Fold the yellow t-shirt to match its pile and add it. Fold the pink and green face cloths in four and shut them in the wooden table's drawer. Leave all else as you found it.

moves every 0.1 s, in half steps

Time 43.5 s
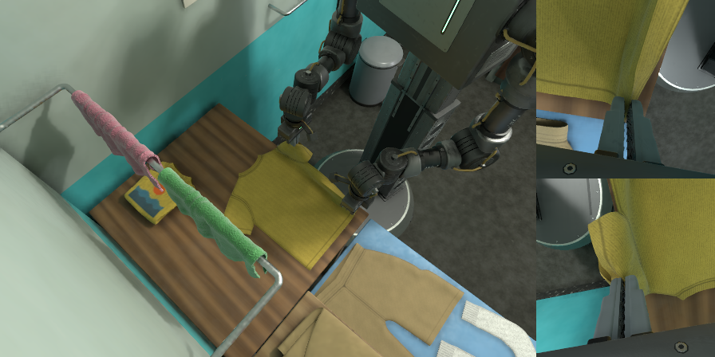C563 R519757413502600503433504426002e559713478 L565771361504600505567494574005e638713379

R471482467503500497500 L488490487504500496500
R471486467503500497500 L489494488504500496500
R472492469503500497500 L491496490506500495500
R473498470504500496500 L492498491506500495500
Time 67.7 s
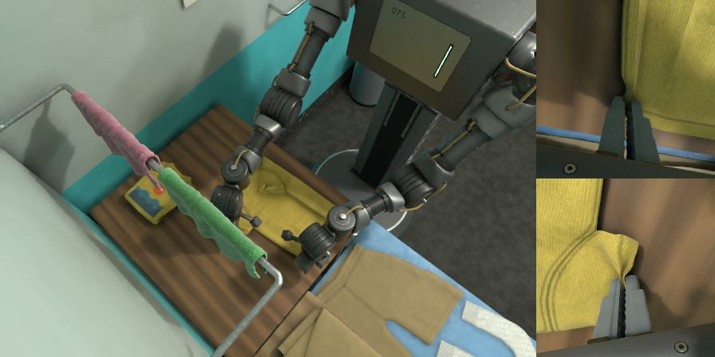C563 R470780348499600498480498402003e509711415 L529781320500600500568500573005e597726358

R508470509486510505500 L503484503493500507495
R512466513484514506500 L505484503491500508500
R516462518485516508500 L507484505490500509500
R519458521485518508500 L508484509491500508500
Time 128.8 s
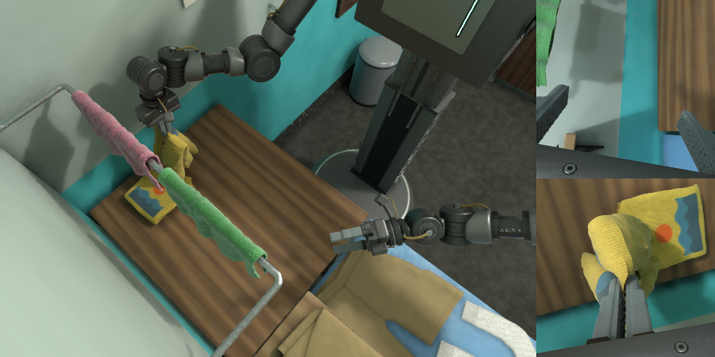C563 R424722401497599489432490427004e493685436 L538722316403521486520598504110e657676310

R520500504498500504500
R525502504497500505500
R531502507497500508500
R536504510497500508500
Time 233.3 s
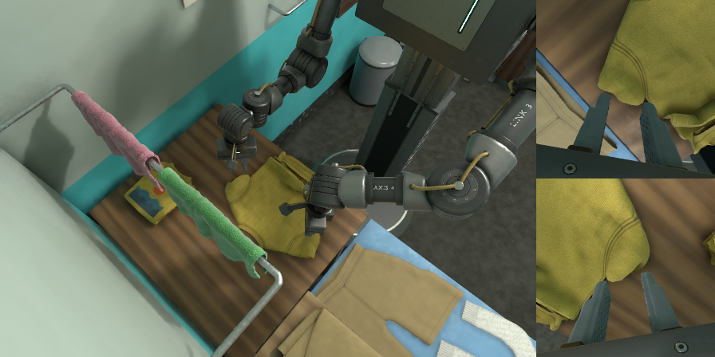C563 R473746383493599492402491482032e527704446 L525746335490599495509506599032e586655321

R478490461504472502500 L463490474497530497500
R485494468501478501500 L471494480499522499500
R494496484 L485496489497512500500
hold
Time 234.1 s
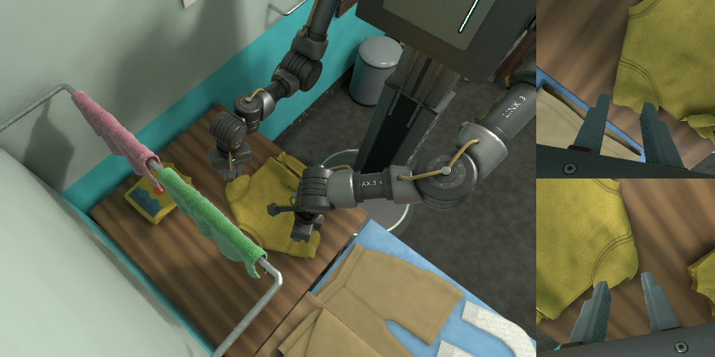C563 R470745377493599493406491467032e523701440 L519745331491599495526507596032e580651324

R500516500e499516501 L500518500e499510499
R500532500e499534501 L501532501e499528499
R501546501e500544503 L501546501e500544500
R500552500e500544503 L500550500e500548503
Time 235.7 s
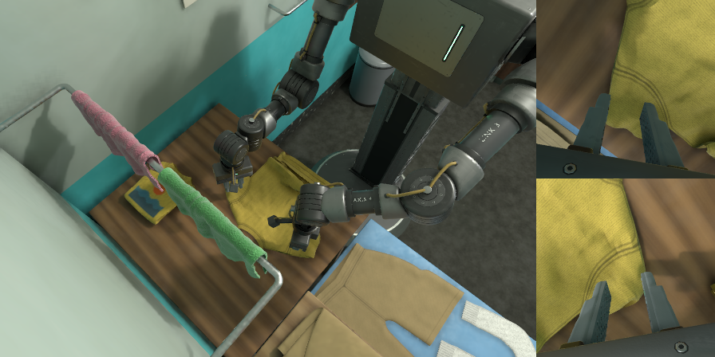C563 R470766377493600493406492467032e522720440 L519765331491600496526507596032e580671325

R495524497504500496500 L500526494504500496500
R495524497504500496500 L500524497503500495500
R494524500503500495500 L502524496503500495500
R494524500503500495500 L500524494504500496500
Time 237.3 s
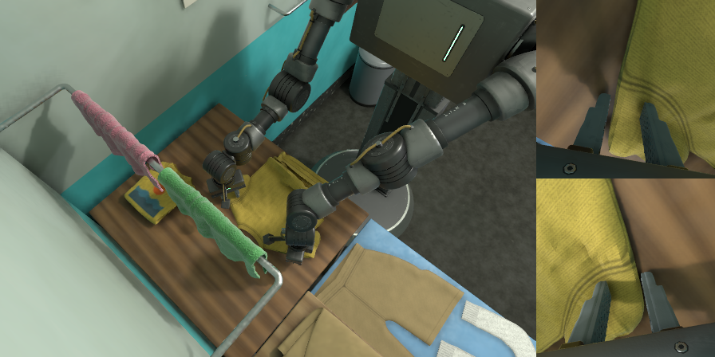C563 R466780375504600502406504467032e515714432 L519780328501600504526496597032e567679351

R500504500 L500504500
R500506500 L500506500
R500506500 L501506501
R500506500 L501506501
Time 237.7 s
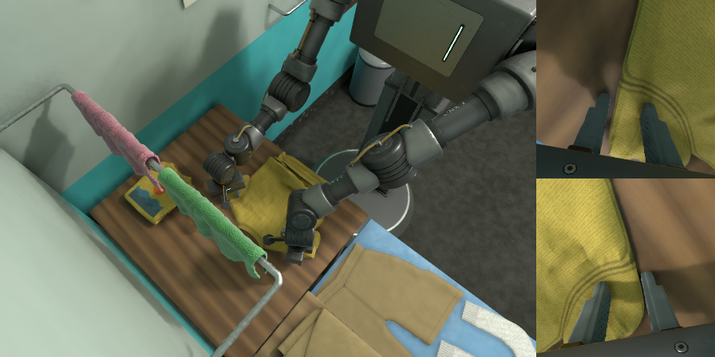C563 R466782375504600502406504467032e515714432 L520781328501600504526496597032e568680351

R500506500 L500506500
R500506500 L500506500
hold
L500506500
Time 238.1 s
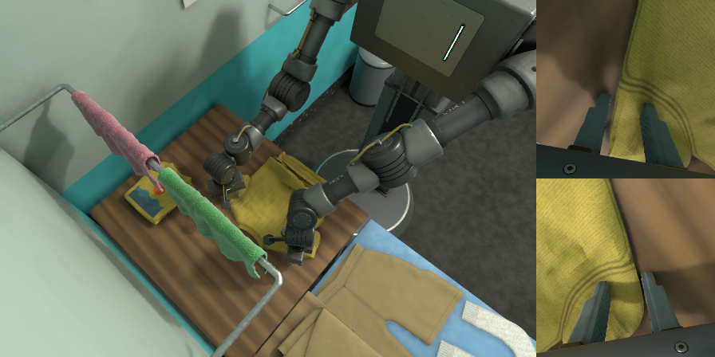C563 R466782375504600502406504467032e514713431 L520782328501600504526496597032e568681352

hold
hold
R503506500500500500491 L500506500500500500491
hold
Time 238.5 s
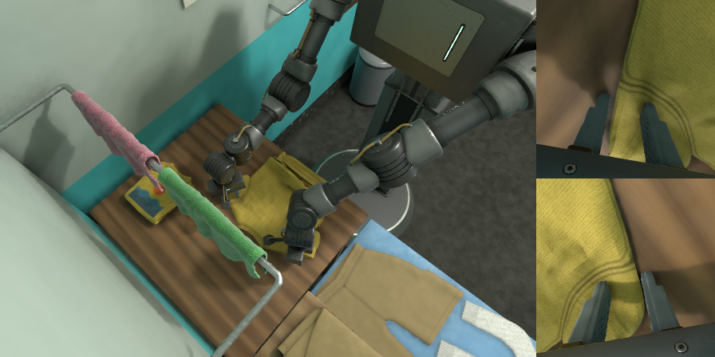C563 R466782375504600502406504467032e515713431 L519782328501600504526496597028e568681352

hold
R500506500 L501506499
R499508499500500500497
hold
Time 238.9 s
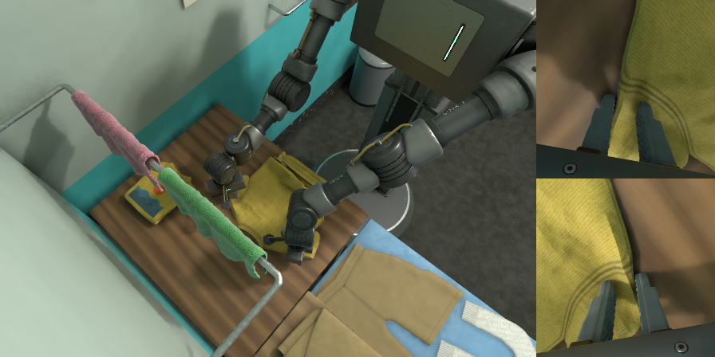C563 R466782375504600502406504467022e515713431 L519782328501600504526496597023e568681352

R500508500
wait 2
R500508500500500500490 L501506499500500500490
R500508500500500500490
hold
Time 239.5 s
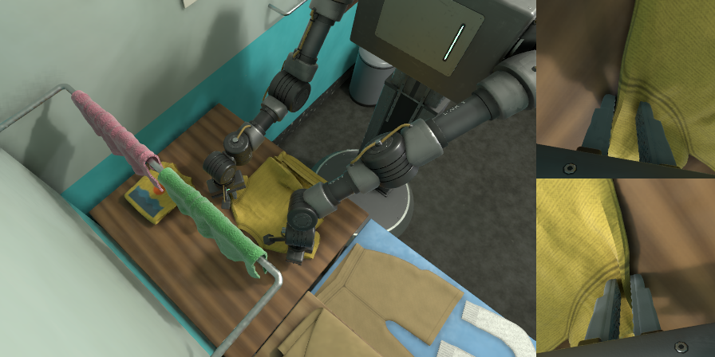C563 R466782375504600502406505467012e515713431 L519782328501600504526496597020e568681352

R499506501
L500508497
R500508500
hold
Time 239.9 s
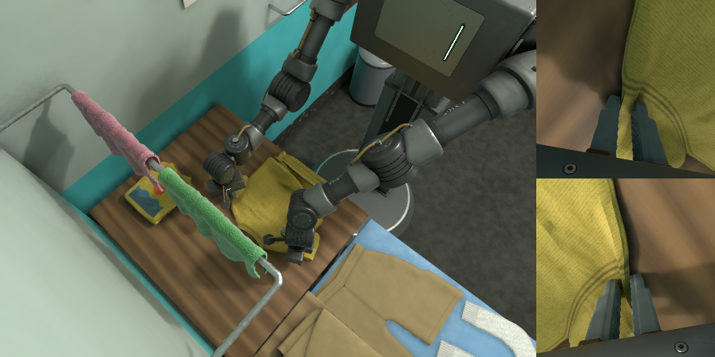C563 R466782375504600501406504467012e515713431 L520782328501600505526495597014e568681352

hold
R500508500500500500494 L500506497499498499493
R500508500500500500494 L500506497499498499493
R500508500500500500494 L500506497500500500493
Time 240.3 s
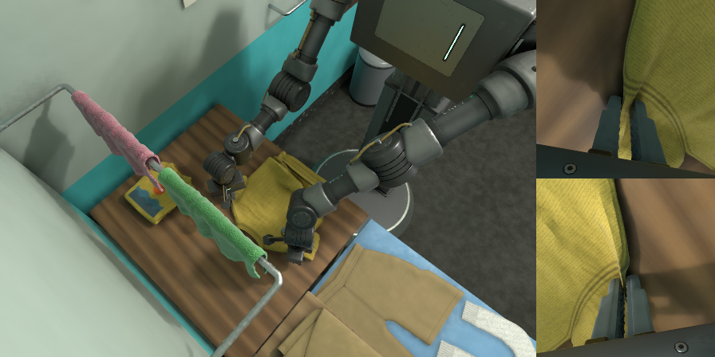C563 R466782375504600501406504467004e515713431 L519782328501600504525496597005e568681352

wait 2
L501508499
hold
L501506499
hold
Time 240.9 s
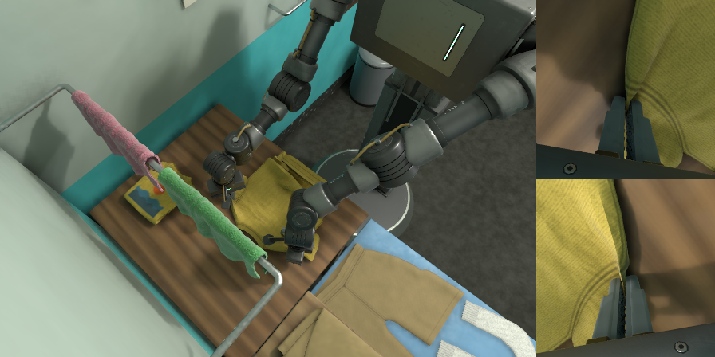C563 R466782375504600501406504467004e515713431 L519782328501600504525495597005e568681352

hold
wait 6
L501508499
hold
L501506499
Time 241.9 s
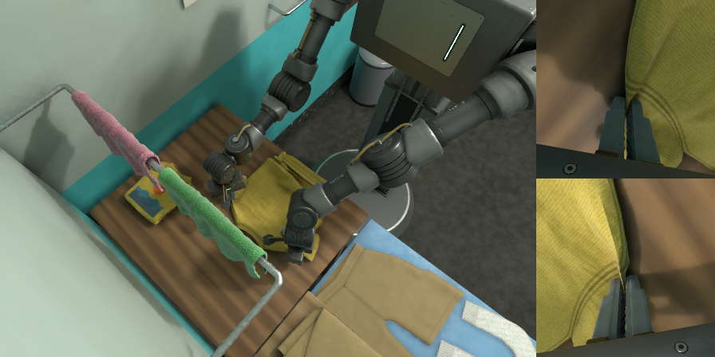C563 R466782375504600501406504467004e515713431 L519782328501600504525495597005e568681352

hold
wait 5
R501506501 L501508499
hold
R500508500 L501506499
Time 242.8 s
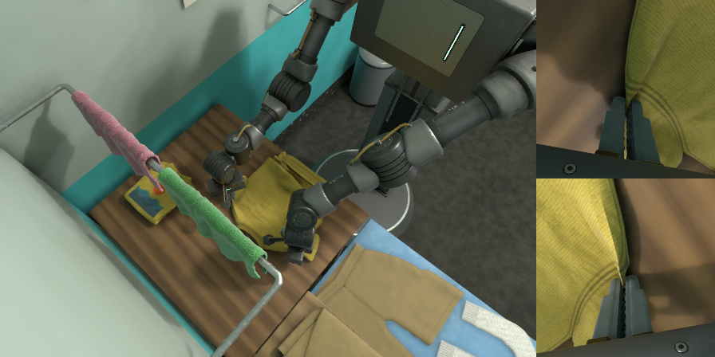C563 R466782375504600501406504467003e515714432 L519782328501600505525495597005e568681352

hold
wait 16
L501508499
hold
L501506499
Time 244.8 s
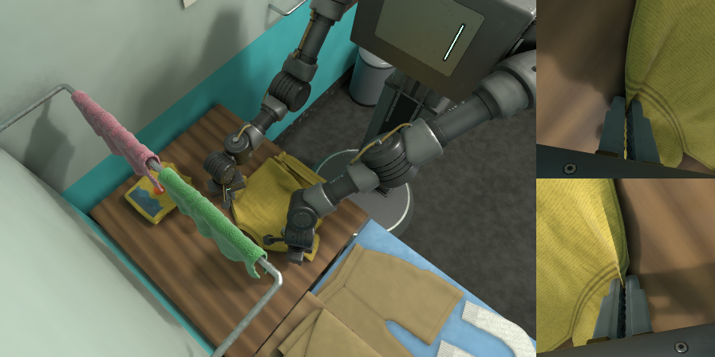C563 R466782375504600501406504467003e515713432 L519782328501600504525495597005e568681352

hold
hold
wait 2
R499500501498500504500 L503504497496498501500e504490478
R497492500495500507500 L502494496493500504500e508476452
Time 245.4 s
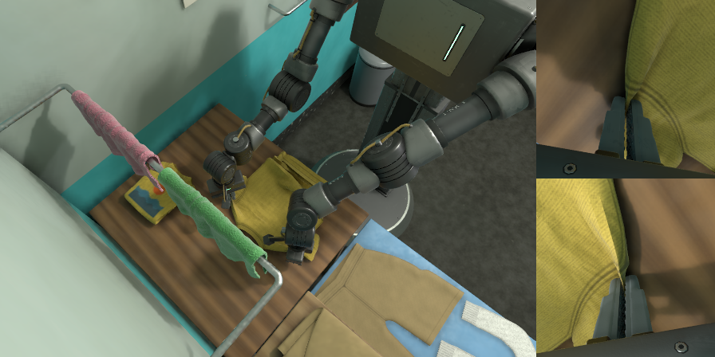C563 R466782375503600501406503467003e515714432 L519782328501600503525497597005e568680350

R497484497494500508500 L499484496491502505500e516474440
R497480494494500508500 L495476494491502505500
R497478497494500508500 L495472494491500505500
R496476498494500508500 L495472494490500507500
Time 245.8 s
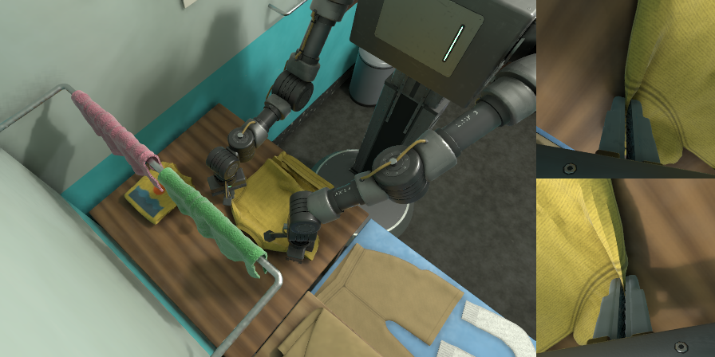C563 R465778374497600496406496467003e518716435 L519778327497600497525504597004e571674338

R495476497495500510500 L493474495488500505500
R493474493497500511500 L493474493487500504500
R492472491495500512500 L493474493489500502500
R492472491495500512500 L491472490487500504500
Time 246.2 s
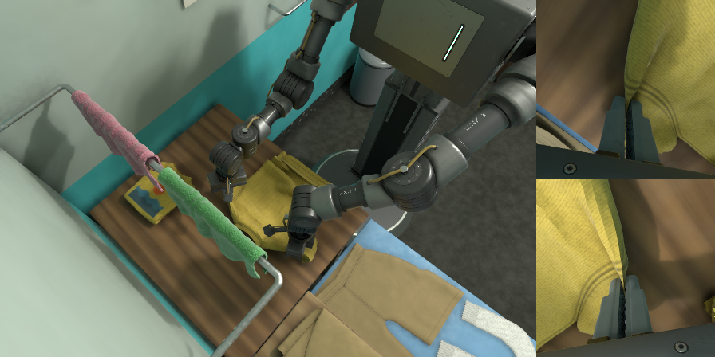C563 R464772373489599493406487467003e518718438 L517772325494599488525513596004e573670332

R492472491495500512500 L491470490487500504500
R491470490495500512500 L491470490487500504500
R488470487495500512500 L488468487487498504500
R487468485495500512500 L488468487487500504500
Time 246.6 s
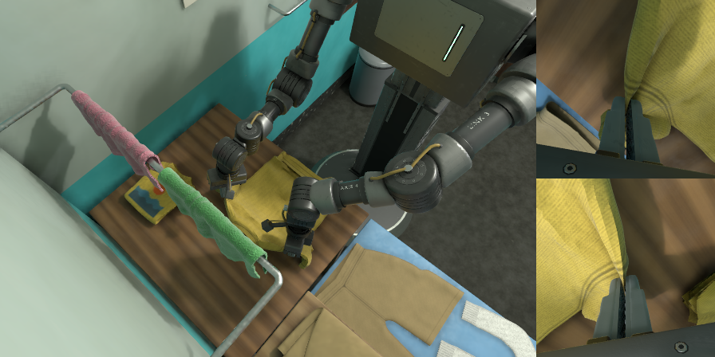C563 R462766371480597490408478468003e517718441 L515765323491597479524523594004e573666330

R487466485495500512500 L488466487487500504500
R488468487494500511500 L488468487488500505500
R492480491495500507500 L492480491493500504500
hold
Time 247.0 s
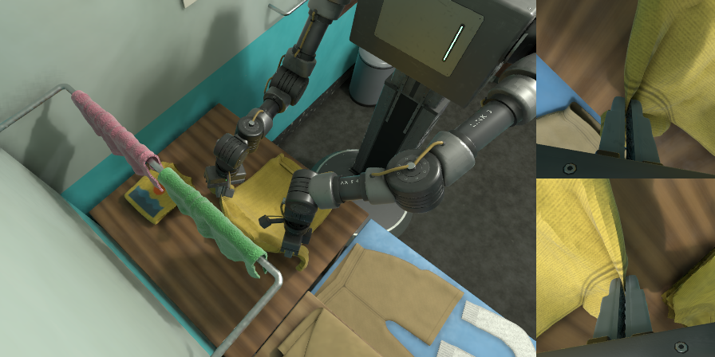C563 R460760368473595486410470469003e515718442 L512759320488595471524531592004e572662329

hold
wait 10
L500500500
hold
hold
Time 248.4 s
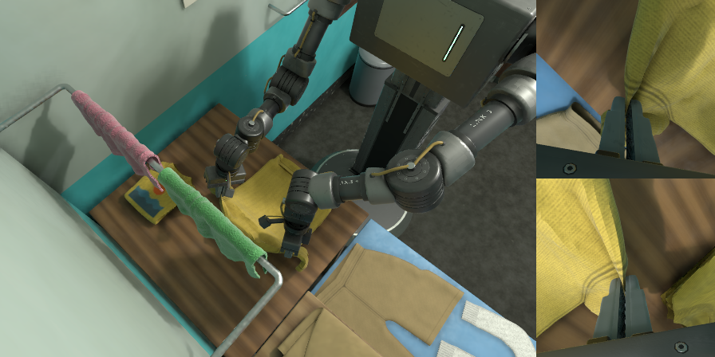C563 R460760368473595486410470469003e515718442 L512759320488595471524531592004e572662329

R495506494497500503500 L496506496497500503500
R491512490496500504500 L491514490494500505500
R489516488494500505500 L486518488494500508500
R489516485494500505500 L486518488494500508500
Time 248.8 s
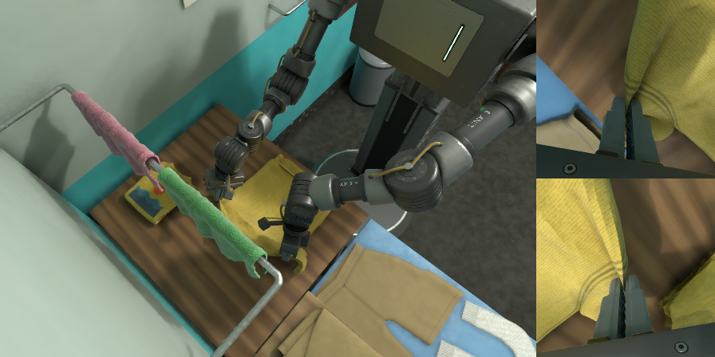C563 R458762366470594483411466470003e514718442 L510762318484593468522535591004e572664330

R491518487493500504500 L489518488494502508500
R489518488493500504500 L488518489494502508500
R489518488493500504500 L488518487494500508500
R491518487493498504500 L488520489494500508500
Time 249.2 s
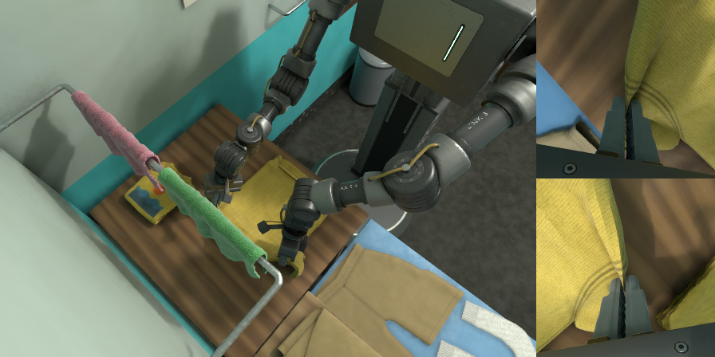C563 R455766363468592478412462472003e515718441 L508766316478591464521540589004e573668331

R491520487493498504500 L489522488494502508500
R489520488493500504500 L489522488495502510500
R489520488493500504500 L491522490495500510500
R492522488491498505500 L491524490497500508500
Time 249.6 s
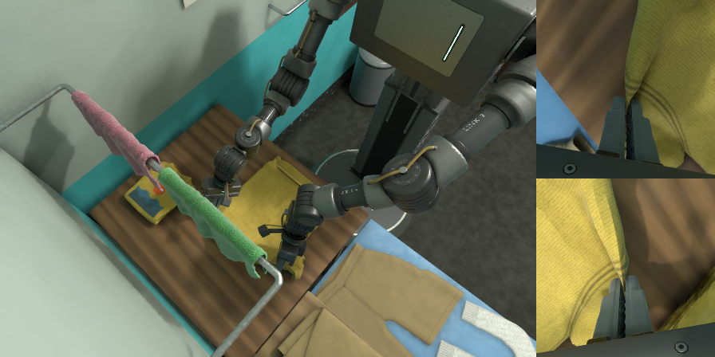C563 R453771360465590473413458473003e515718440 L505771313472588461518545588004e574672333

R491524490491498502500 L488524489497502508500
R491524490491500502500 L488524489495502510500
R489524488491500502500 L489524491495502510500
R492524488493498504500 L492522491497502508500
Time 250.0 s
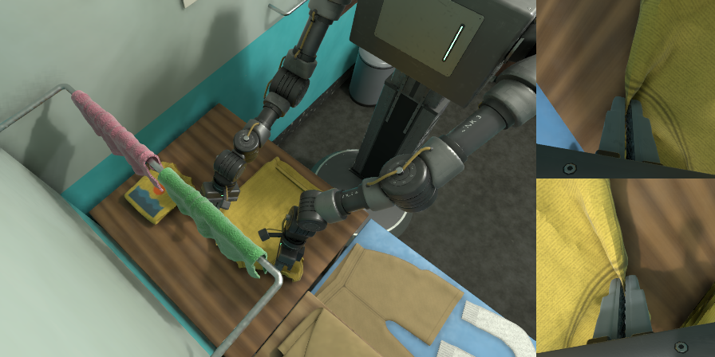C563 R451776358464587467414455475003e515717439 L503777311467585459517548586004e575677335

R496514493 L495514494
hold
L500500500499500501500
L501500501
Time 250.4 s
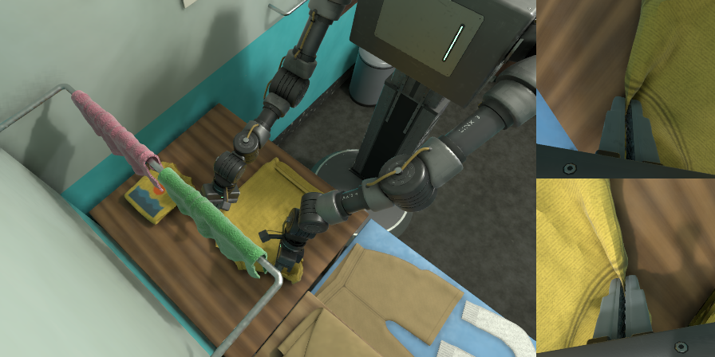C563 R451778357463587466415454475003e515717439 L502778311465584458516549586004e575679336

hold
hold
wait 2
R497500500500500500529 L499498499500500500528
R492500497 L496498496
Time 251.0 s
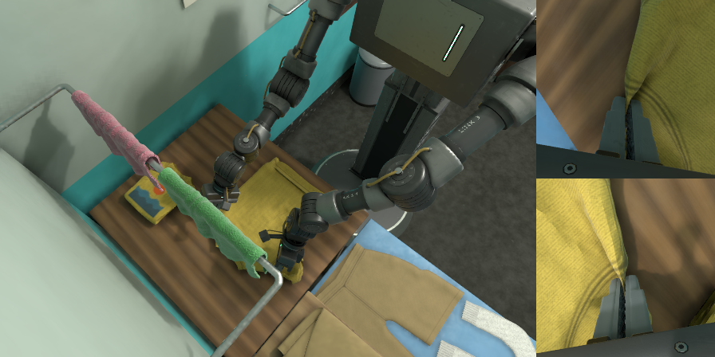C563 R451778357463587466415454475003e515717439 L502778311465584458516549586008e575679336

R486498494497500500500 L493498493500500503500
R486498494 L495500491
R489498497 L496498490499500501500
R492496497 L498498491499500501500
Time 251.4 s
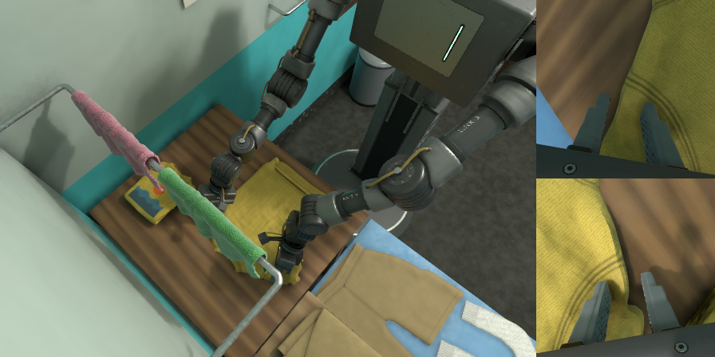C563 R448777356463586465415454475032e513716437 L501777309464583458516550585032e575679337

R493496498499502501500 L500496494497500503500
L503496495
R499496501 L503494495500498503500
R503484503497502497500 L506484495503496503500
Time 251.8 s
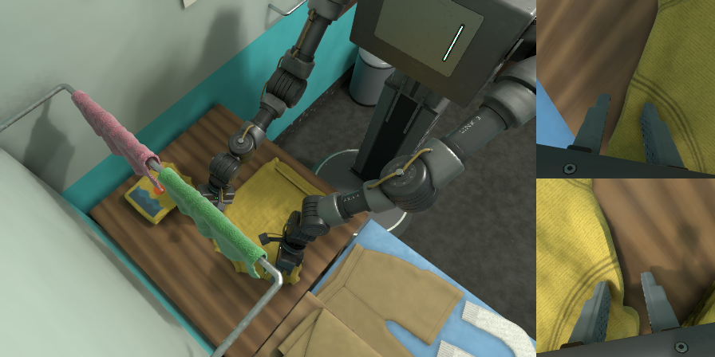C563 R447777356463586465415453476032e513715437 L501777308463582457514551585032e576679335

R510470505497506494500 L509474498504494502500e506472471
R517456507498508491500 L513460499505492503500e503462462
R522446510499508490500 L515452502505490503500e512460457
R523448514499506490500 L517452501507490502500
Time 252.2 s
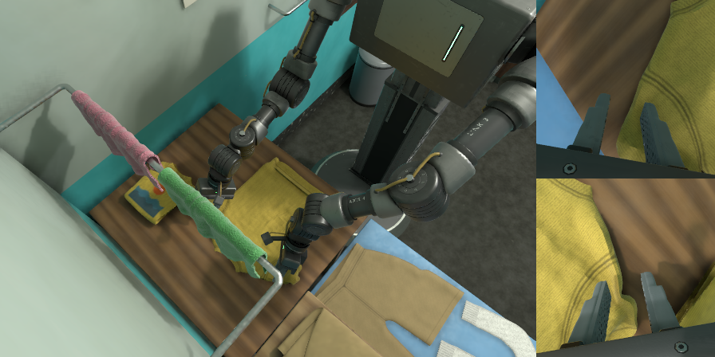C563 R450768358466587465411458482032e516718439 L504769307463583458508548587032e578672327

R528456513498508491500 L517458501507490502500
R533470513496512490500 L520470501510486505500
R540480512496516487500 L518480502511480506500
R551486508496518487500 L521486503511478506500
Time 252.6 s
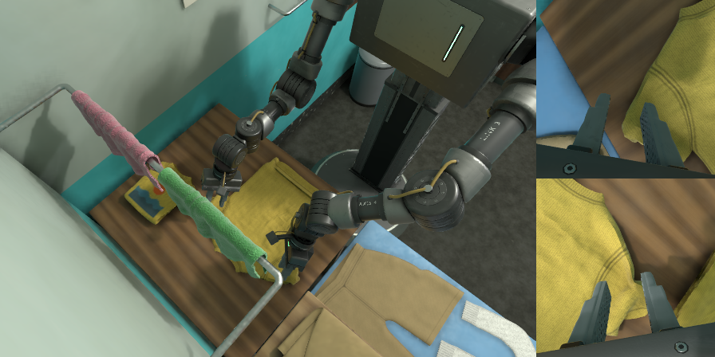C563 R457761360470589466407465490032e521720440 L508762308465585459498542591032e582667321

R561488507496520487500 L521486505512478508500
R570490507496520487500 L521488505514478506500
R576490504496520487500 L524488506512476505500
R581494503496520487500 L524490506511478506500
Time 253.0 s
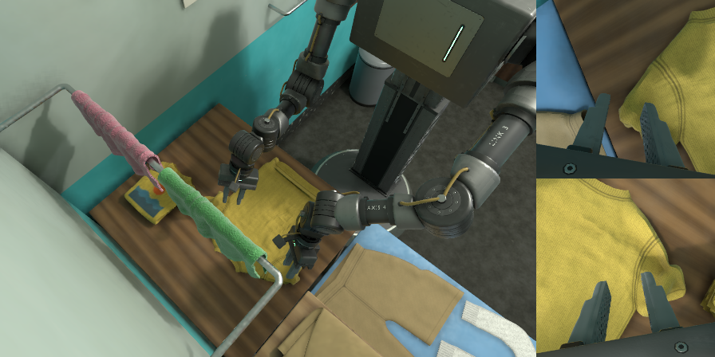C563 R471759362473591467404473505032e528723444 L512759309468587462480533592032e586667317

R582494504496518487500 L522490504511478506500e518496484
R585494504496518487500 L521492505512478508500
R585496504496518487500 L519494507512478508500
R580498506496520487500 L519498507511478506500
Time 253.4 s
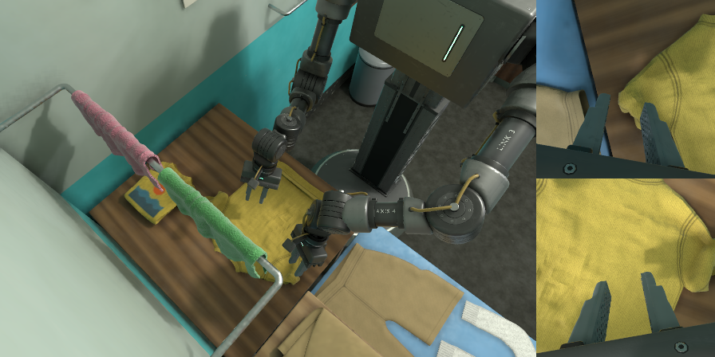C563 R489757362477592468403483519032e532726449 L517758310469588464464524590032e590668313

R578498506496520487500 L518498505511478506500
R572500505499520490500 L517498507511476506500
R570502507500520492500 L515500505510476505500
R569506508500520492500 L512502505507476505500
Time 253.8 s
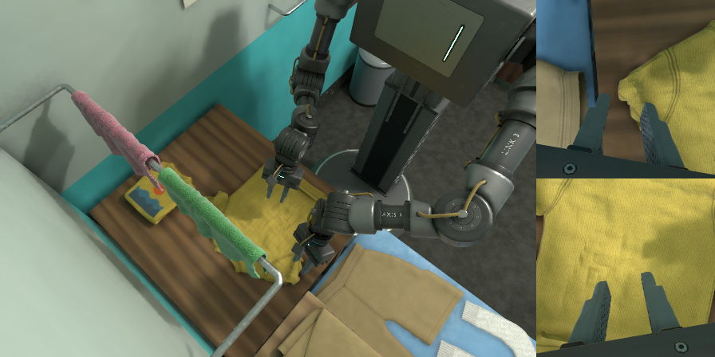C563 R505757363479593470407490534032e529726453 L521757311471590466448515584032e594670312

R567510509502520493500 L512502505507474505500
R569512508503520492500 L514502506507474505500
R569512508503520492500 L514502504505476506500
R570514507500520492500 L514502504505476506500e501506501
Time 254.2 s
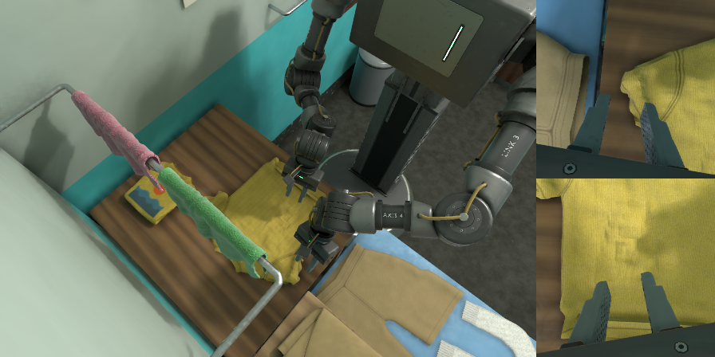C563 R520760365480595474412494548032e525725452 L523758312474590465433509573032e595673313

R567518509502520493500 L512504505507476505500
R567520509502522493500e500494482 L511504506507476505500
R567522509502522493500e505494479 L511506506507476505500
R569522508500520492500e515498481 L510508505507474505500
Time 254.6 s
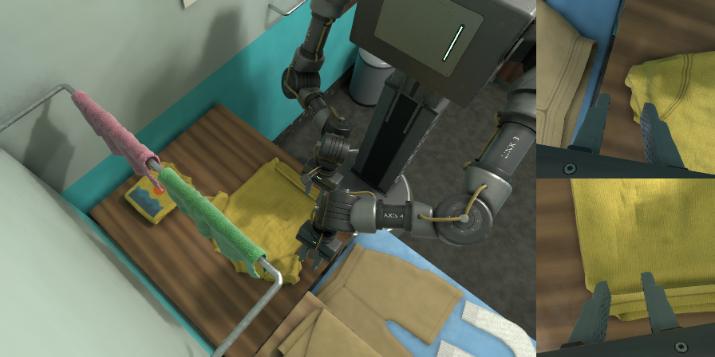C563 R534764367481596478421498561032e525724449 L526759313477591465420503560032e595675313

R565522509502518493500e521502484 L508508503507476505500
R541514506502512496500 L505506503503486503500
hold
L499498501500500500500
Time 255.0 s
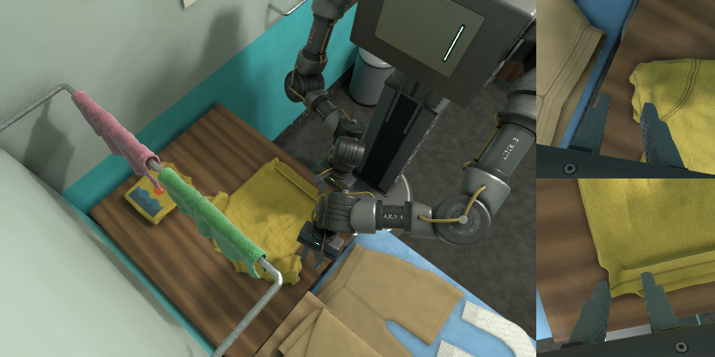C563 R543767368482596481427500568032e527724447 L527760314479591465414500551032e596677314

R500500500
L499500501
R506508497501500499500 L497512503506502497500
R509514498504500499500 L491524505510504496500
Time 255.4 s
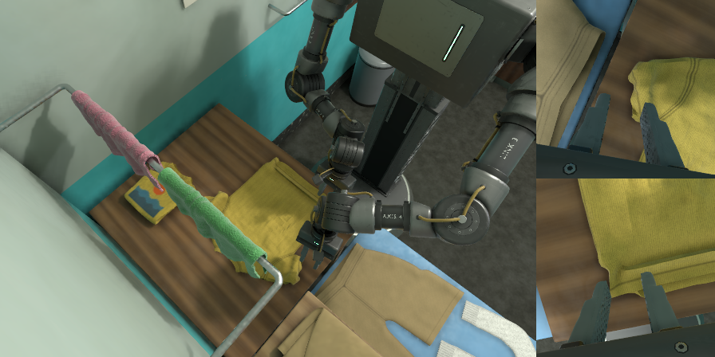C563 R543768368482597481427500568032e528724447 L527761314480592467414500552032e595677314

R510518496 L487528506513504496500
R507518496503500500500 L487528506514506495500
R510516496503500500500 L488528508514506495500
R511516498504500502500 L488528508514506495500
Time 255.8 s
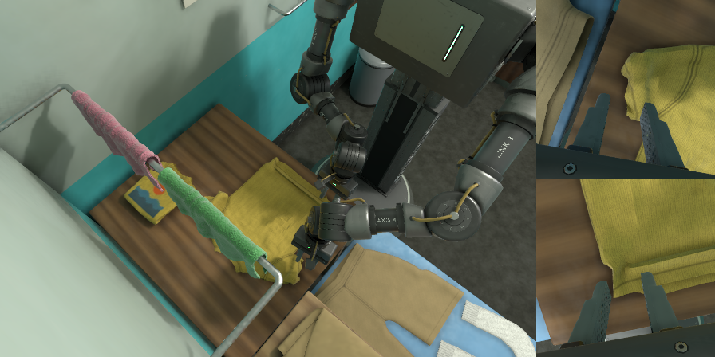C563 R546771367483597484427498568032e532725446 L524767315482596477416497555032e593678317

R511518498506500500500 L490528507513506494500
R510516496 L490526507512504495500
R506510497 L494516505
L497504503503500500500
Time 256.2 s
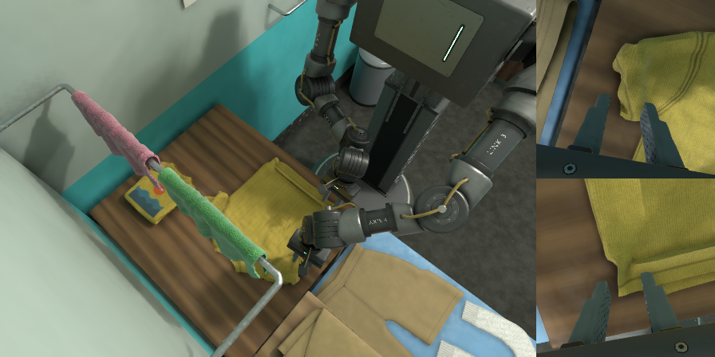C563 R548775366483598486427496568032e536725445 L522772317485598485418496557032e589680321

hold
hold
R500508500501500501500 L500510497500498500500
R499514501 L499520496499494499500
